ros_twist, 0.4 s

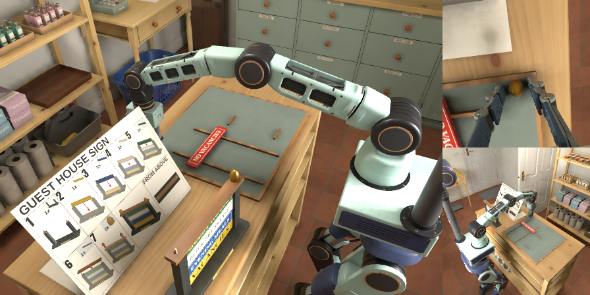R 714 75 33, 0 1 -100, 99 10 0, 44. Base. Camera 91 802 860, 34 -67 -66, -90 -44 -1

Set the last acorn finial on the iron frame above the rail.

twist: {linear: {x: 0.000, y: 0.000, z: 0.000}, angular: {x: 0.00, y: 0.00, z: 0.00}}
gripper: {position: 0.014}
cmd_vel: {linear: {x: 0.000, y: 0.000}, angular: {z: 0.000}}
